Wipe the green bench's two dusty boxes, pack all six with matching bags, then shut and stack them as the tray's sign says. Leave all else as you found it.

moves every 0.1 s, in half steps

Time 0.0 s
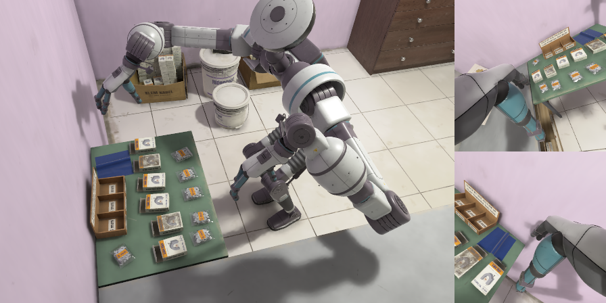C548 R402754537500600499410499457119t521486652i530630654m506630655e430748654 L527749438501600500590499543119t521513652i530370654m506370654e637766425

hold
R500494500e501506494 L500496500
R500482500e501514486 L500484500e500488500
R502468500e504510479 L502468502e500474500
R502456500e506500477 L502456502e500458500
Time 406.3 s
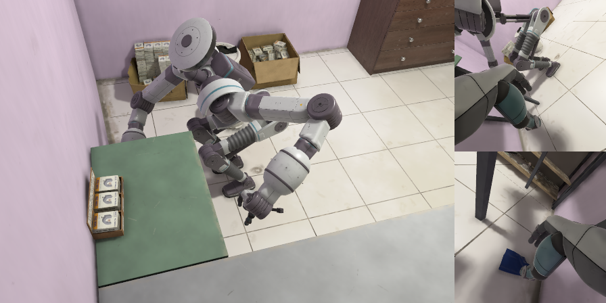C548 R389974556497600499532500405067t521514653i530602655m506602654e384885690 L529859483483599498514500401075t521490654i529394655m506394655e601752530

R490574478500500498500e514516455
R493542487
R497516494
hold
hold
hold
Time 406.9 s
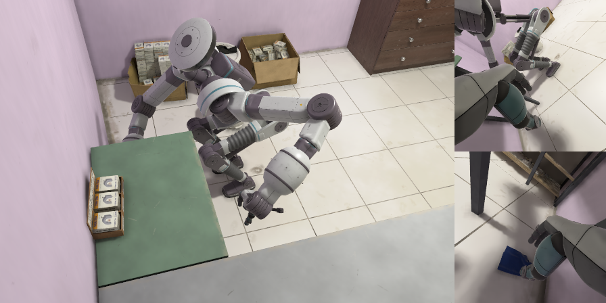C548 R388981554498600499532500405067t521514653i530602655m506602654e386888684 L529859483483599498514500401075t521490654i529394655m506394655e601752530

R497530496t500499500i500501500m500502500
R495562493500498500500
R497586493t500499500i500501500m500501500
R495582493500498500500
R497566496
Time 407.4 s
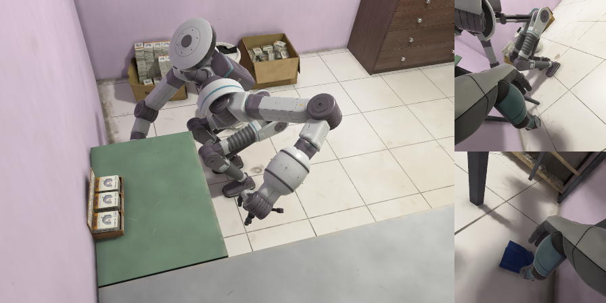C548 R387996553499600500533500406069t521513653i530603655m506603654e391892677 L529859483483599498514500401075t521490654i529394655m506394655e601752530

R498544498
R500532500
R500526498e506502487
R500516500e502500491
R498508502
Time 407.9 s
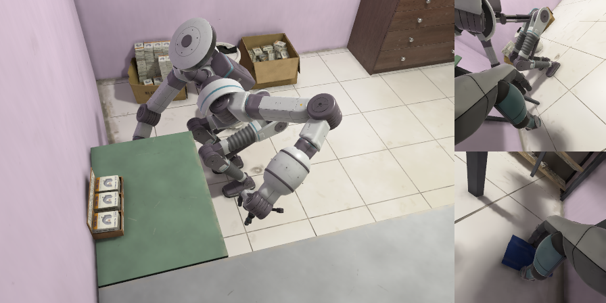C548 R387999552499600499533499406069t521513653i530602654m506603654e394894672 L529859483483599498514500401075t521490654i529394655m506394655e601752530

Ri500502500
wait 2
Rt500504500i500497500m500497500
Rt500505500i500495500m500495500
hold
Rt500505500m500495500
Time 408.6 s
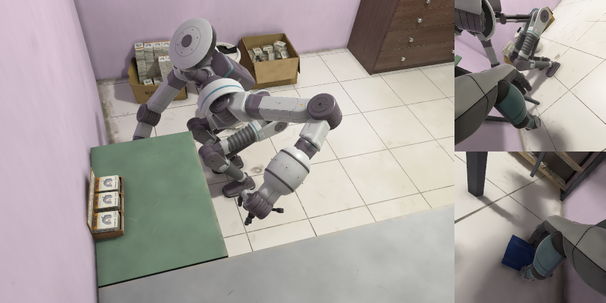C548 R387999552499600499533499406065t521514653i530601654m506599654e394894672 L529859483483599498514500401075t521490654i529394655m506394655e601752530

Rt500505500i500495500m500495500
Rm500495500
Rt501500500m500495500
Rm500496500
Rm500496500
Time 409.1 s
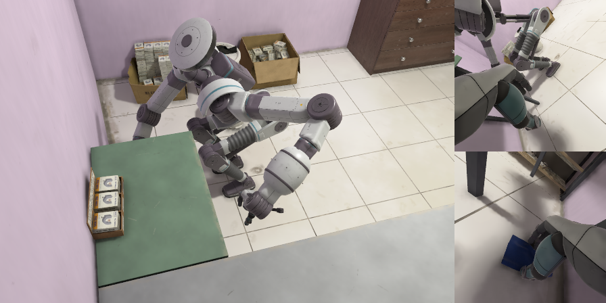C548 R387999552499600499533499406061t521514653i530600654m506591654e394894672 L529859483483599498514500401075t521490654i529394655m506394655e601752530

Ri499495500m500496500
Rm500496500
Rm500496500
Rt500501500m500496500
Rm500496500
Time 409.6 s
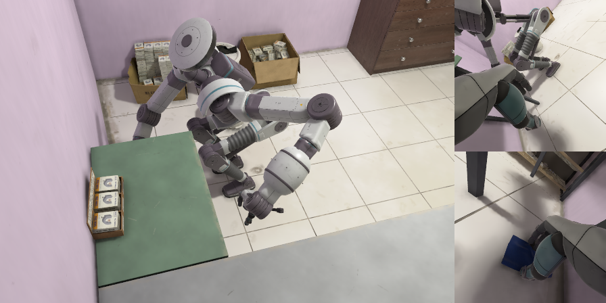C548 R387999552499600499533499406058t521514653i530600655m506585654e394894672 L529859483483599498514500401075t521490654i529394655m506394655e601752530

Rm500496500
Ri500499500m500496500
Rm500496500
Rm500496500
Ri500499500m500496500
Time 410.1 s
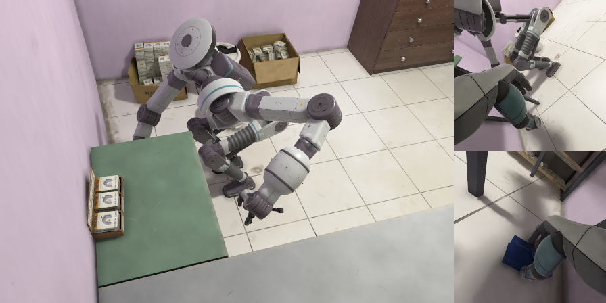C548 R387999552499600499533499406055t521515653i530601654m506579654e394894672 L529859483483599498514500401075t521490654i529394655m506394655e601752530

Rm500496500
Rm500496500
Rm500496500
Rm500496500
Rm500495500
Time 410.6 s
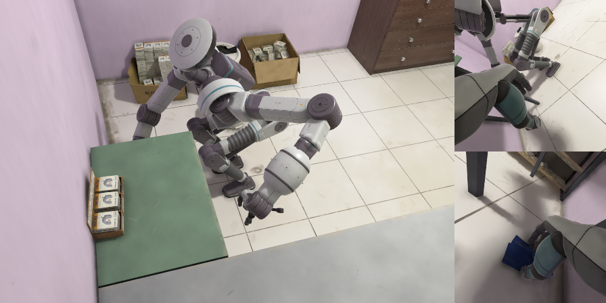C548 R387999552499600499533499406051t521515653i530601654m506573654e394894672 L529859483483599498514500401075t521490654i529394655m506394655e601752530

Rm500495500
Rm500495500
Rm500495500
Rm500495500
Rm500495500
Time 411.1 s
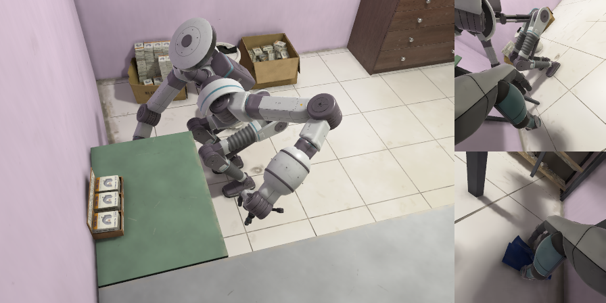C548 R387999552499600499533499406048t521515653i530601654m506565655e394894672 L529859483483599498514500401075t521490654i529394655m506394655e601752530

Rm500495500
Rt501508500i500497500m500499499
Rt501515499i499492500m500498498
Rt501522497i499488499m500496497
Rt501520497i499486499m500495498
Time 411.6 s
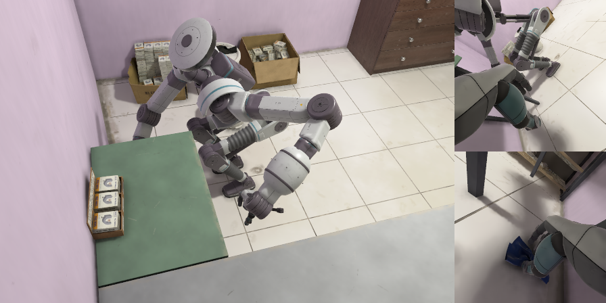C548 R387999551499600499533499406026t522531652i529597654m506560652e394894672 L529859483483599498514500401075t521490654i529394655m506394655e601752530

Rt501514498i500486499m500494499
Rt501508499i500487499
Rt500507499i500488498
Rt500506499i500489498
Rt500506499i500491498
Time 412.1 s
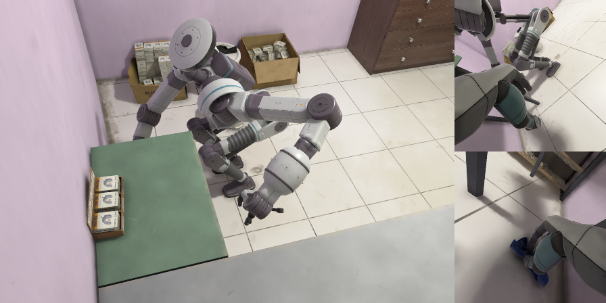C548 R387999552499600499533499406006t523543650i529583653m506556652e395894672 L529859483483599498514500401075t521490654i529394655m506394655e601752530

Rt500506499i500493499
R499504504
R499500504t500506499i500496500
R498496502i500496500
R498494502t500506499
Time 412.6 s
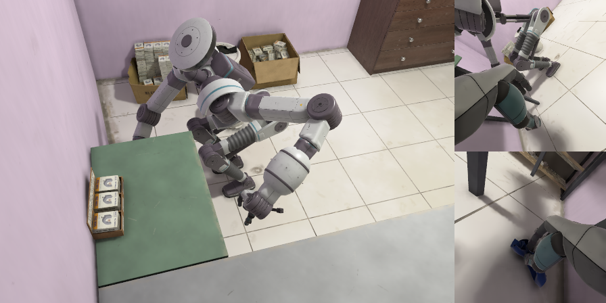C548 R387999552498600499533500406000t524546650i529576652m506557653e394894673 L529859483483599498514500401075t521490654i529394655m506394655e601752530

R500488500i500497499
R500482500t499505498
R500476498t499505498
R500474500i500499500
R502466502
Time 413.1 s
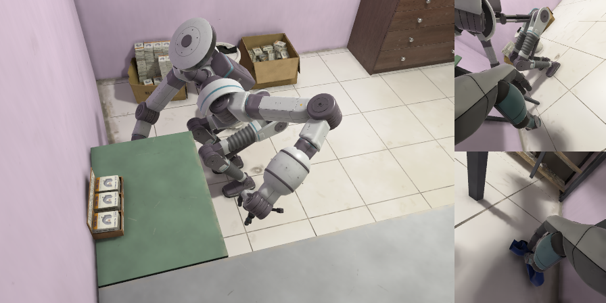C548 R387998552498600499533500406000t524548650i529574652m506558653e392892675 L529859483483599498514500401075t521490654i529394655m506394655e601752530

R503454506
R504440509
R508430511e470478536
R508428511
R508432509
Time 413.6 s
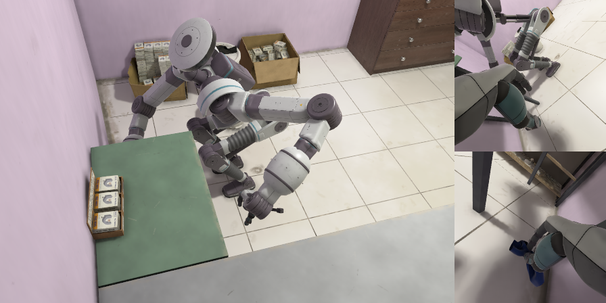C548 R388982555498600499533500406000t524548650i529573652m506558653e386888683 L529859483483599498514500401075t521490654i529394655m506394655e601752530

R506448509
R503472506
hold
hold
hold
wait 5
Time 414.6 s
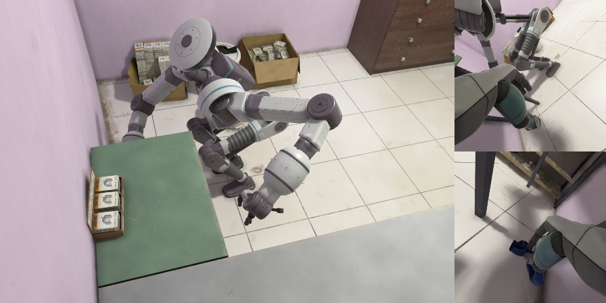C548 R389977556498600499533500406000t524548650i529573652m506558653e385886686 L529859483483599498514500401075t521490654i529394655m506394655e601752530

R502470512498500502500
R506436523
R509408535499500504500
R513400538499500504500e476468557
R511394539499500504500e474464556
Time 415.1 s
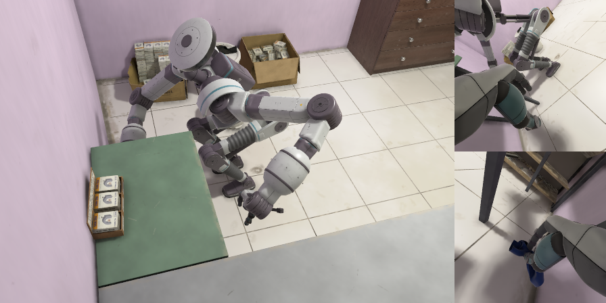C548 R391961562495600498533500406000t524548650i529573652m506558653e381882697 L529859483483599498514500401075t521490654i529394655m506394655e601752530

R511392535499500504500e475464550
R508392533e478464543
R508392531500500502500e476462537
R505390526500502502500e475462529
R504388522500502502500e474460523
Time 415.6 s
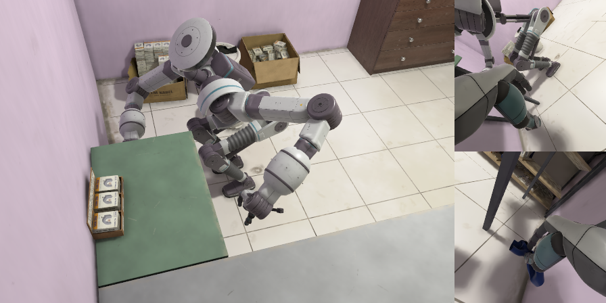C548 R393933570492600497532500405000t524548650i529573652m506558653e375873708 L529859483483599498514500401075t521490654i529394655m506394655e601752530

R502388520500500502500e473458517
R501388516500500502500e472456511
R501388516500500502500e471456508
R501388514500500502500e470454504
R501386514500500502500e470452502
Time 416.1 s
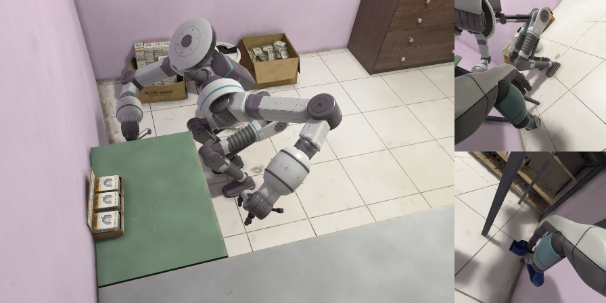C548 R393905574489599496532500405000t524548650i529573652m506558653e369862711 L529859483483599498514500401075t521490654i529394655m506394655e601752530

R501388514500500502500e469452500
R499388514500500502500e469450498
R499390514500500502500e471448495
R500400512e473450495
R500418510500500502500
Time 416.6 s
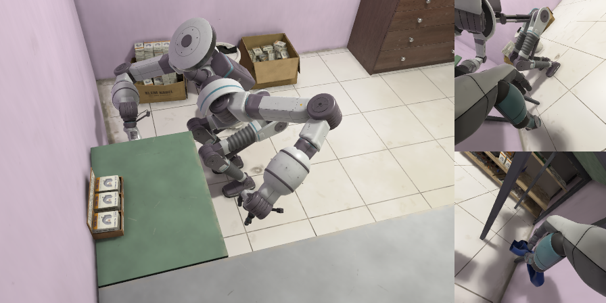C548 R393877578487599495532500405000t524548650i529573652m506558653e361849711 L529859483483599498514500401075t521490654i529394655m506394655e601752530

R501454506
hold
R500500500
hold
hold
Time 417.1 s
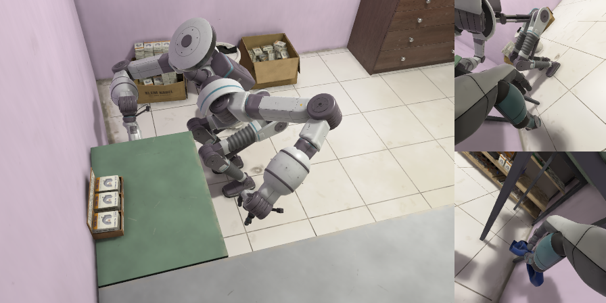C548 R393871579486599496532500405000t524548650i529573652m506558653e360846710 L529859483483599498514500401075t521490654i529394655m506394655e601752530

hold
R500496500 L500496500
R500488500e506500499 L500488500e507498503
R500480500e512498498 L500480500e511494504
R500472500e514490497 L500474500e513486502
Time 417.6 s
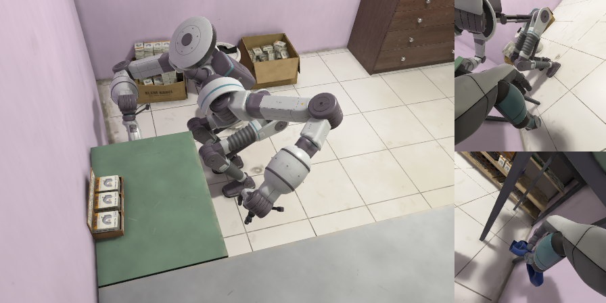C548 R393868579486599496532500405000t524548650i529573652m506558653e361846710 L529856483483599497514500401075t521490654i529394655m506394655e602752530

R500466500e514480499 L500468500500500502500e512478500
R500458500e514468499 L500460500e514470499
R500450500e514462501 L502452502e514466499
R502444500e514458499 L502446502e514464501
R502442500e512454500 L500442500e514462501
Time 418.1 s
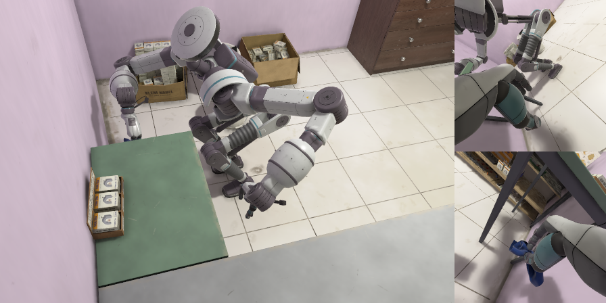C548 R394856579486599496532500405000t524548650i529573652m506558653e364838710 L529844483482598498514500401075t521490654i529394655m506394655e605744530

R500446500e512452500 L500446500e514462497
R498452498e515454503 L500454500e513462495
R500454498e515454503 L500454500e513462493
R500452500498500502500e515452505 L500454498e511462494
R500456500e515454505 L500456498498500500500e511462494
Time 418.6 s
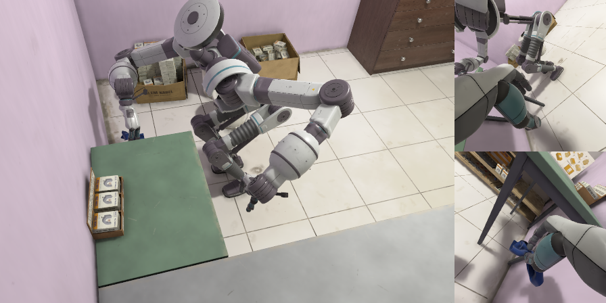C548 R393844579486599495532500405000t524548650i529573652m506558653e367826710 L529833483482598498514500401075t521490654i529394655m506394655e608735529

R500456500e515454505 L498456500e511462494
R500458500e515454503 L498458500e511462494
R500454500e513452504 L500456500e511462494
R500458500e515454503 L500458500e509462494
R500458500e515454503 L500456500e509462494
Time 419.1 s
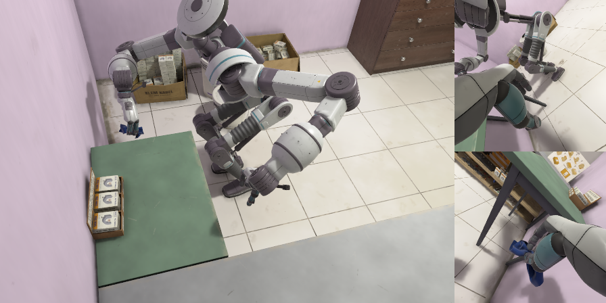C548 R393832579485599495532500405000t524548650i529573652m506558653e371814711 L529821483482598497514499401075t521490654i529394655m506394655e611725528

R500456500e513454504 L500456500e509462494
R500456500e513454502 L500456500e509462494
R500456500e513454502 L500456500e507462493
R500456500e511454502 L500454500e507462495
R498456500e511454502 L500456500e507462495
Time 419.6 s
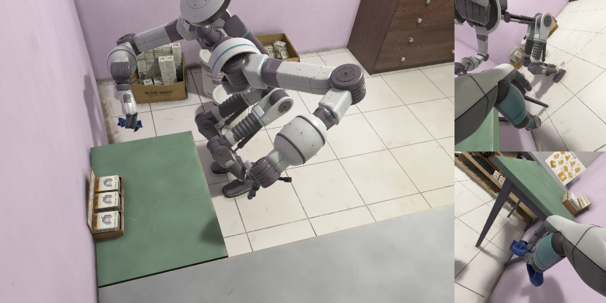C548 R393820579485599495532500405000t524548650i529573652m506558653e374802712 L529809483482598497514499401075t521490654i529394655m506394655e613715526

R500458500e511456502 L500458500e507464495
R500456500e511456502 L500456500e507462495
R500456500e510456500 L500456500e505462495
R498454500e508456500 L498454500e505462495
R500458500e508458500 L498458500e505464495
